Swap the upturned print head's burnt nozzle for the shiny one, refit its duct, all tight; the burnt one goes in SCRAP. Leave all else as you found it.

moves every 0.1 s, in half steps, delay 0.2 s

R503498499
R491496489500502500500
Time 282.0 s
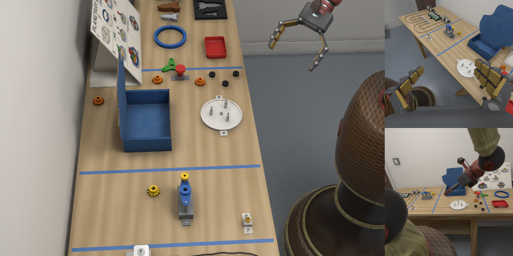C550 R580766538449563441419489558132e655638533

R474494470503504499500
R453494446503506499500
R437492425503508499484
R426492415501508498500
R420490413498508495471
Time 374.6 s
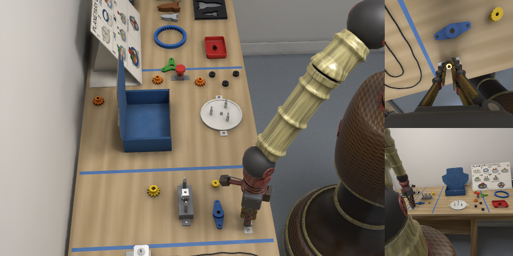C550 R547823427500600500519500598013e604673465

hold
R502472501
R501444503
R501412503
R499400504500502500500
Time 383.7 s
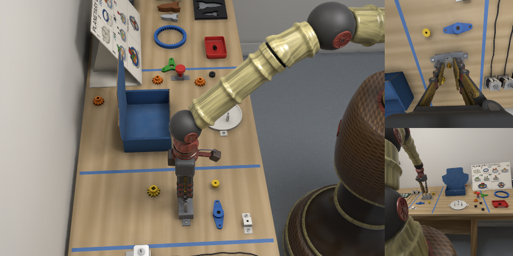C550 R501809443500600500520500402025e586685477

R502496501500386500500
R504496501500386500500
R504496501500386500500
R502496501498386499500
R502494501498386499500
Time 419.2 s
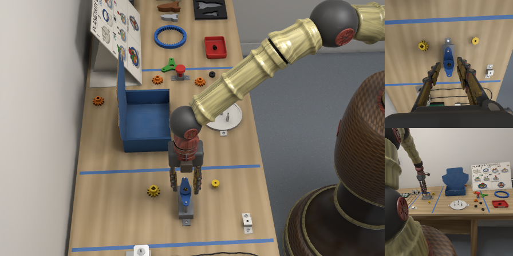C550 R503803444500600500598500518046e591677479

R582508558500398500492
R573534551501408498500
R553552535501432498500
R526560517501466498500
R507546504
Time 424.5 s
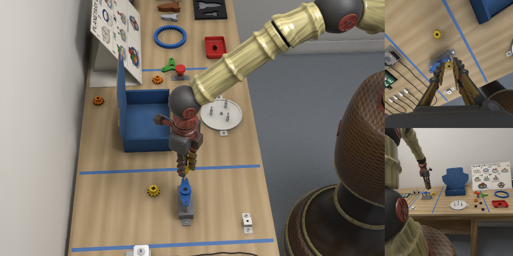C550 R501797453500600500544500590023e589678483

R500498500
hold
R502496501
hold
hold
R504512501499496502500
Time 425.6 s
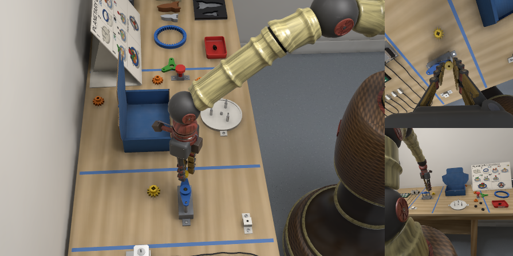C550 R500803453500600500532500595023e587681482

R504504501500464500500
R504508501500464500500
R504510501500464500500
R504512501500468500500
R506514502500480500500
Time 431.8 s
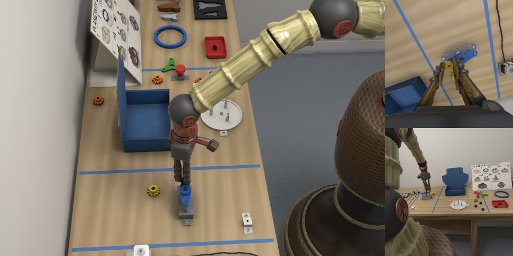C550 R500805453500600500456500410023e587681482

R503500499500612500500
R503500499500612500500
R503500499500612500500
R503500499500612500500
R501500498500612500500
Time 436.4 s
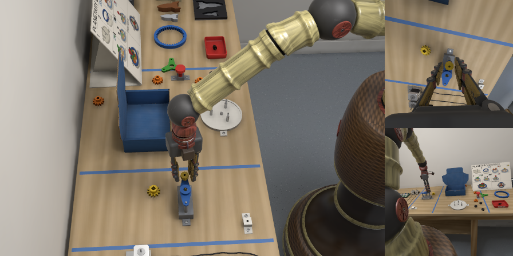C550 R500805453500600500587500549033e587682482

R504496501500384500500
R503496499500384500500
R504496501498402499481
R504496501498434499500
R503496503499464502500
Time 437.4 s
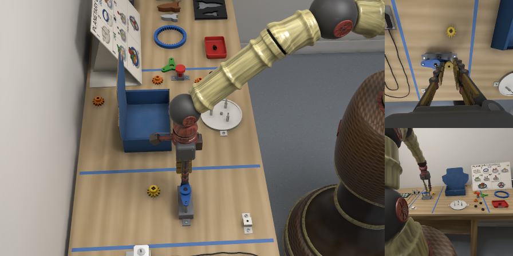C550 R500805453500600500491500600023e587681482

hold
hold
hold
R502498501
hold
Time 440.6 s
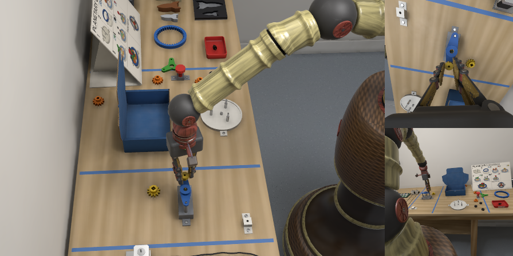C550 R501805453500600500401500489023e587682482

R502498501500616500500
R502498501500610500510
R502498501502584501500
R502498501502554501500
R502498501500526500500
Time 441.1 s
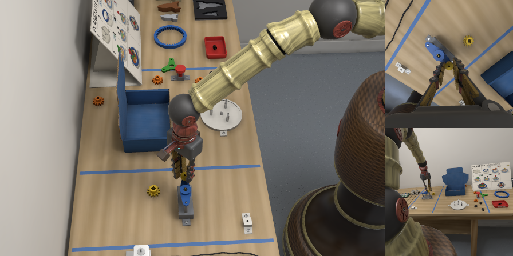C550 R500805453500600499436500577023e587682482

hold
hold
hold
hold
hold
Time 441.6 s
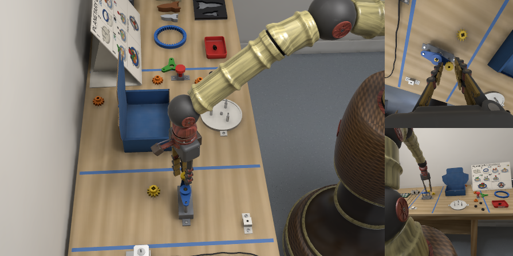C550 R500805453500600500449500586033e587682482

R504496501500454500500
R504494501500410500500
R504494501499388502500
R503496503499386502500
R503496503500384500500
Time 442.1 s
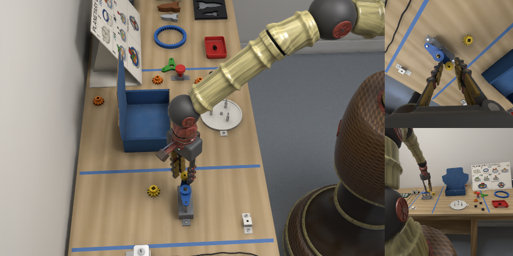C550 R500805453500600500414500551033e587681482

R503496503500386500500
R502496501500386500500
R502496501500386500500
R504496501500386500500
R503496503498386499500
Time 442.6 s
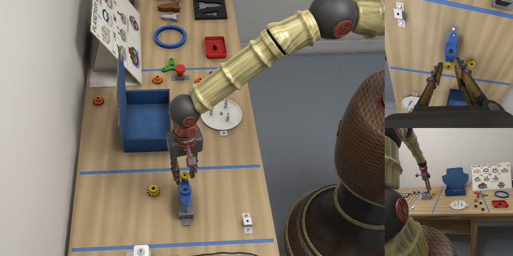C550 R500805453500600500412500453033e587681482

R503496503498384499500
R501496503500384500500
R502496501500386500500
R502496501500386500500
R502496501499386502500
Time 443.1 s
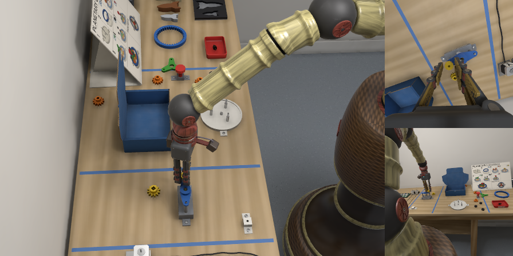C550 R500805453500600500484500401033e587682482

R502496501499386502500
R502496501500386500500
R502496501500386500500
R502496501500386500500
R504494501500384500500
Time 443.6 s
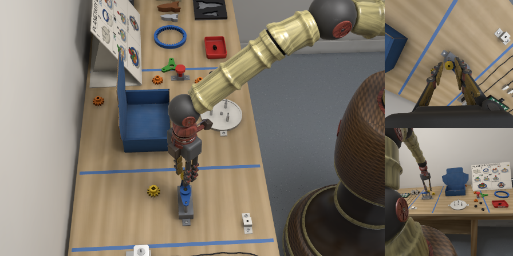C550 R500805453500600500582500443033e587682482

R504496501500384500500
R502496501497386501500
R502496501497386501500
R504496501500386500500
R504496501500386500500
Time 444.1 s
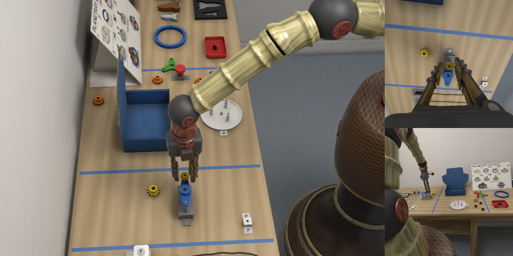C550 R500805453500600500595500531033e587682482

R504496499500386500500
R502494501499386502500
R504496501499390502481
R504496501500416500500
R504496501500448500500
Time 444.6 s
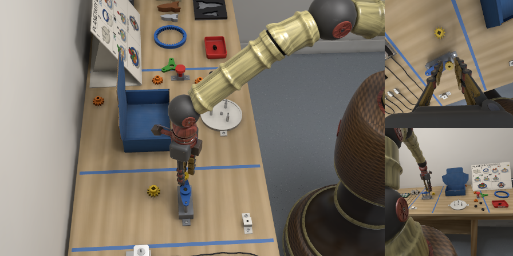C550 R500805453500600500514500599033e587682482

R502496501500476500500
hold
hold
hold
hold
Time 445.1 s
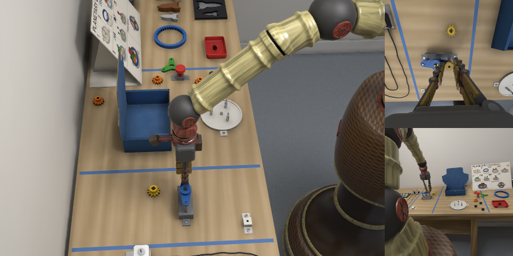C550 R500805453500600500490500600024e587682482

hold
R504496501500546500500
R504496501500592500500
R502496501500614500500
R502496501500614500500
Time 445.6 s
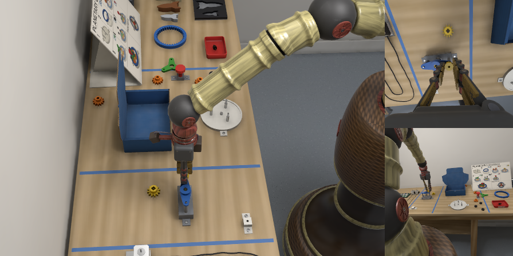C550 R500805453500600500511500599023e587682482

R503496499500614500500
R503496499500614500500
R503496499500616500500
R503496499500616500500
R503496499500614500500
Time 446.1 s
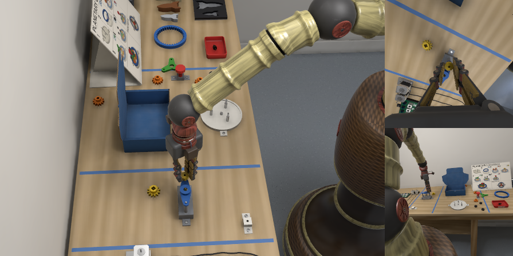C550 R500805453500600500594500533023e587682482

R503496499500614500500
R503496499500614500500
R503496499500616500500
R503496499500616500500
R501496498500614500500
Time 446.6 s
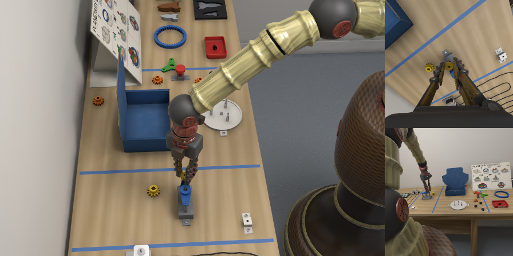C550 R501805453500600500584500445023e587682482

R501496498500614500500
R500496500499614502500
R500496500499616502500
R500496500500616500500
R500496500502614501500
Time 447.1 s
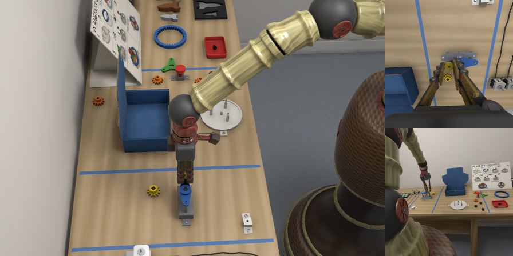C550 R501805453500600500497500400022e587682482

R500496500502614501500
R502496501502614501500
R502496501500616500500
R502496501500616500500
R502496501502614501500
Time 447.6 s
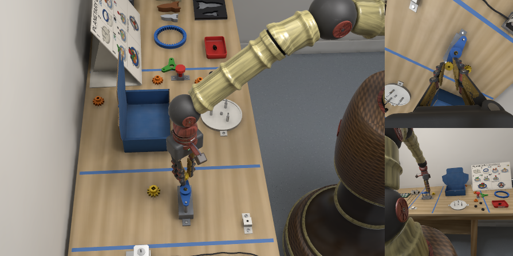C550 R501805453500600500413500450022e587682482

R502494501502614501500
R502494501500614500500
R502494501500616500500
R502494501500610500510
R502494501500582500500
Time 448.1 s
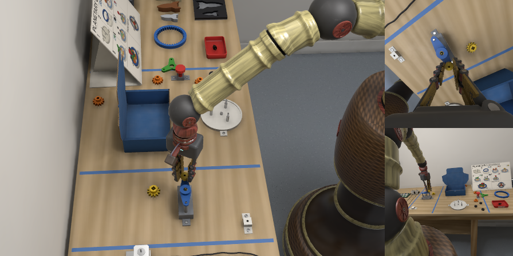C550 R500806453500600500418500557022e587682482

R502494501500552500500
R504496501500524500500
hold
hold
hold
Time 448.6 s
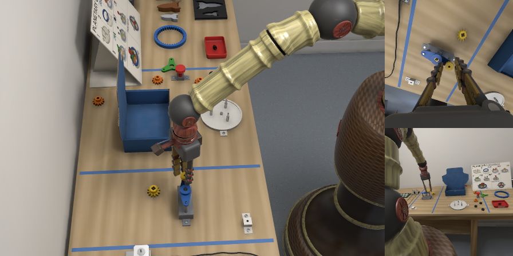C550 R500805453500600500449500586033e587682482

R502496501500500500500
hold
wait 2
R503494503500454500500
R503494503500410500500
R503494503499388502500
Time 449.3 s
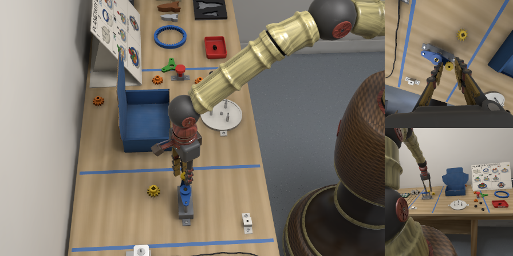C550 R500806453500600500449500586033e587682482

R504496501499386502500
R504496501500384500500
R504496501500384500500
R503496503498386499500
R503496503500386500500
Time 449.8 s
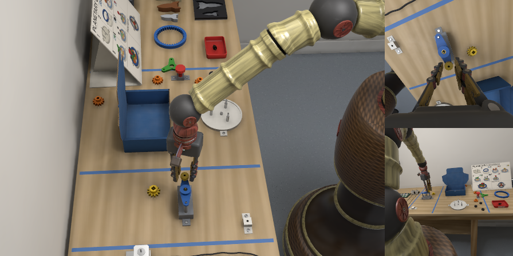C550 R501805453500600500400500502033e587681482

R503496503500386500500
R502496501500386500500
R502496501500386500500
R502496501500386500500
R502496501500386500500
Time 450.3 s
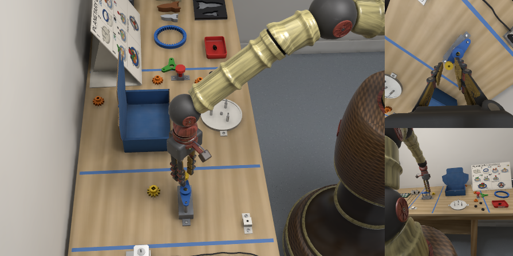C550 R500805453500600500438500422033e587681482

R502496501500384500500
R502496501498384499500
R502494501498386499500
R503494503499386502500
R503496503499386502500
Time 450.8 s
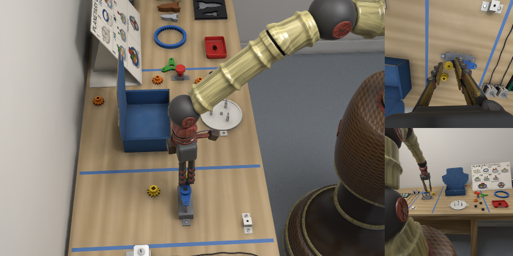C550 R500805453501600500544500410033e587682482

R504496501500386500500
R502496501500386500500
R502496501499386502500
R502496501499386502500
R504496501500384500500
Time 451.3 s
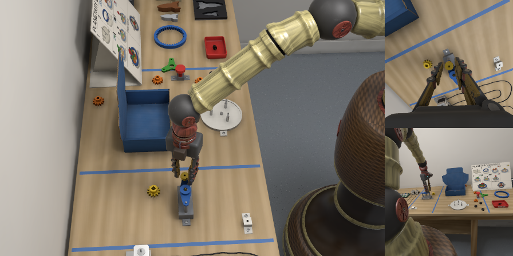C550 R500805453500600500600500490033e587682482

R503496499500384500500
R503496499500386500500
R504496501500386500500
R504496501500386500500
R504496501498390499481
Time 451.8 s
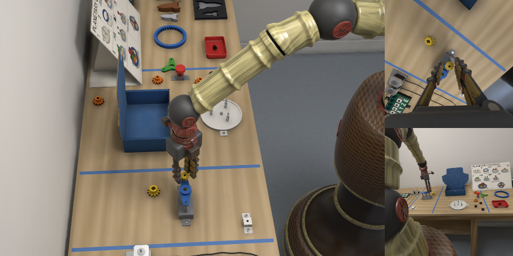C550 R500805453500600500560500580033e587682482

R504494501497418501500
R503496503499450502500
R504496501500476500500
hold
hold
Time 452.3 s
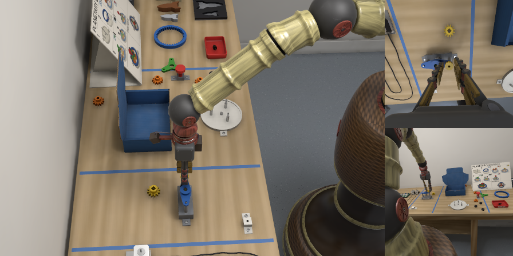C550 R500805453500600500494500600027e587681482

R504496501
hold
hold
R504496501500546500500
R502496501500592500500
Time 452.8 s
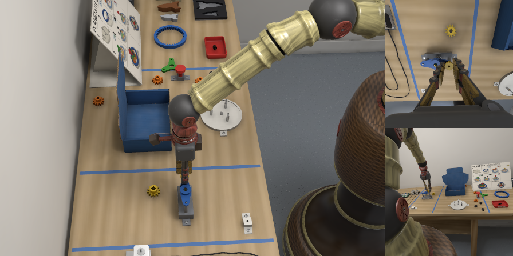C550 R500805453500600500490500600023e587682482

R502496501500614500500
R502496501500614500500
R502496501500614500500
R502496501500614500500
R502496501500614500500
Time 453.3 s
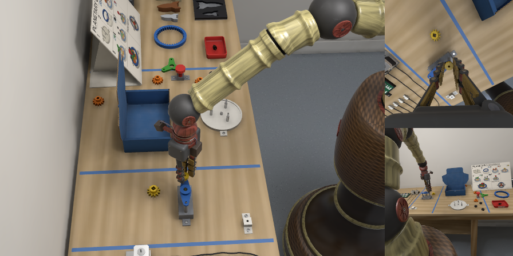C550 R500805453500600500566500575023e587682482

R502496501500614500500
R502496501501616498500
R502496501501616498500
R502496501500614500500
R502496501500614500500
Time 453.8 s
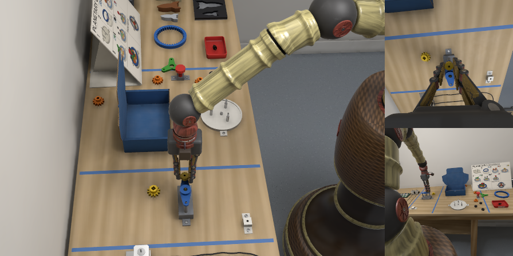C550 R500805453500600500598500483023e587682482

R502496501500614500500
R502496501500614500500
R502496501500616500500
R502496501500616500500
R502496501500614500500
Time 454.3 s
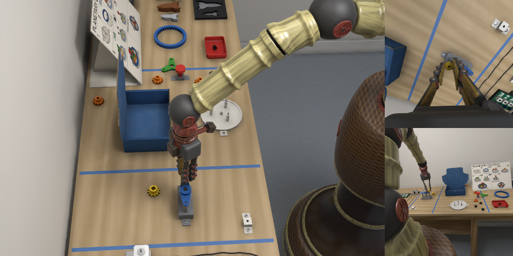C550 R501805453500600500546500411022e587682482

R502496501500614500500
R502496501500614500500
R502496501500614500500
R502496501502616501500
R502496501502616501500
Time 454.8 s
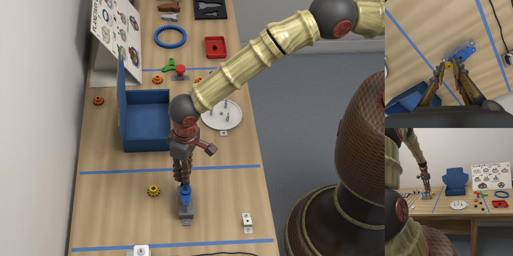C550 R501805453500600500449500414022e587682482

R502496501500614500500
R502496501500614500500
R502496501500614500500
R502496501500616500500
R502496501500616500500
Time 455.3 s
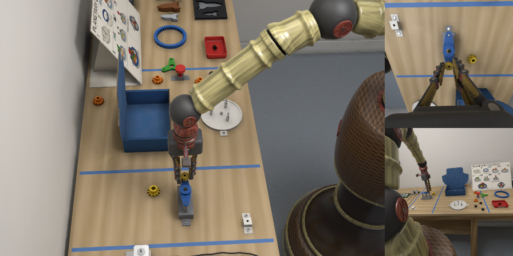C550 R501805453500600500400500510022e587681482

R502496501500610500510
R502496501500582500500
R502496501500550500500
R504496501500524500500
hold
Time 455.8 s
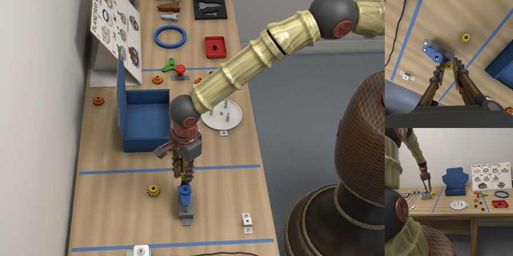C550 R500805453500600500441500580023e587681482

hold
hold
hold
hold
R502496501500458500500
R501498503500416500500
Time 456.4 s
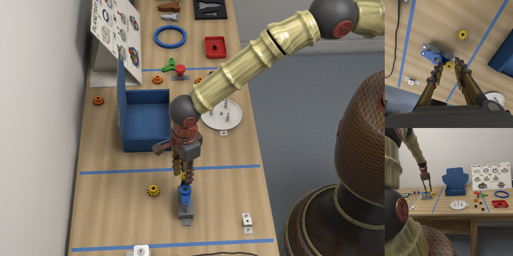C550 R501805453500600500449500586033e587681482

R501498503500396500500
R503496503500396500500
R504494501498396499500
R504494501498396499500
R504496501500396500500
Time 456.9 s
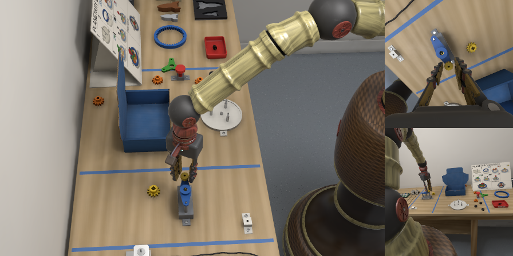C550 R500806453500600500404500529033e587682482

R501496503499394502500
R502496501499394502500
R501496503500396500500
R504496501500396500500
R504496501500396500500
